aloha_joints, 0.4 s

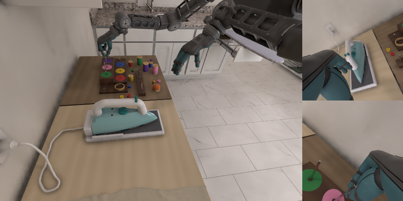R joints 24 35 -16 84 27 -58 17, 649 -388 138, 10 -1 -100, 99 -9 10, 0, tips 15 37 124, 16 54 126, 7 44 70, -10 40 62. L joints 78 39 -94 136 38 -93 97, 395 60 254, 0 0 -100, -100 0 0, 96, tips 15 12 123, 21 -106 124, 4 -106 125, -13 -107 122. Torso joints 550. Base. Camera 778 494 567, -34 -65 -68, -91 42 6
[1.360, 0.681, -1.640, 2.370, 0.667, -1.623, 1.684, 1.00, 0.015, 0.012, 0.123, 0.021, -0.106, 0.124, 0.004, -0.106, 0.125, -0.013, -0.107, 0.122, 0.414, 0.618, -0.276, 1.464, 0.478, -1.012, 0.299, 0.00, 0.015, 0.037, 0.124, 0.016, 0.054, 0.126, 0.007, 0.044, 0.070, -0.010, 0.040, 0.062, 0.550, 0.000, 0.000, 0.000]

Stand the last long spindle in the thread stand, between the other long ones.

[1.360, 0.681, -1.640, 2.370, 0.667, -1.622, 1.684, 1.00, 0.015, 0.012, 0.123, 0.021, -0.106, 0.124, 0.004, -0.106, 0.125, -0.013, -0.107, 0.122, 0.413, 0.600, -0.294, 1.432, 0.447, -0.987, 0.301, 0.00, 0.016, 0.042, 0.123, 0.017, 0.050, 0.124, 0.007, 0.044, 0.070, -0.010, 0.040, 0.062, 0.550, 0.000, 0.000, 0.000]
